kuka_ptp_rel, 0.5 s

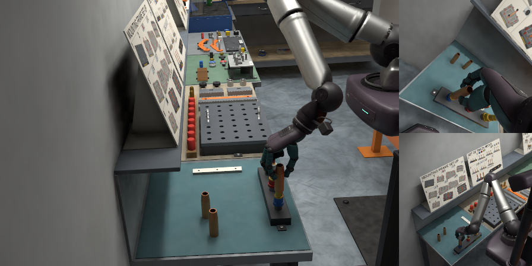R joints 24 64 55 136 47 -67 -49, 393 130 141, 0 1 -100, 100 -7 0, 18, tips 15 30 124, 24 63 125, 6 63 125, -10 43 56, -22 42 51. Torso joints 876. Base. Camera 650 1075 753, -5 -89 -45, -100 8 -6

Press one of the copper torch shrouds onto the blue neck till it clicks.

PTP_REL {A1 -0.84, A2 1.77, A3 -1.94, A4 -0.67, A5 -2.22, A6 -0.41, A7 1.08}
GRIP(2.9)
SET_thumb({thumb_x 1.9, thumb_y 0.1, thumb_z 0.0})
